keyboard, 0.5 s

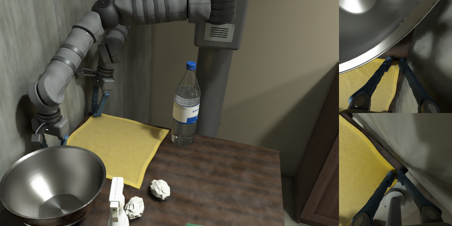R -248 705 1052, -22 96 -16, -60 0 80, 11. L -326 706 765, -4 100 1, -97 -4 24, 22. Camera 1464, 4 55 84, 100 -7 0

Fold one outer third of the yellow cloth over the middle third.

R> f2 s6 x5 L> d3 f1 s1 x10
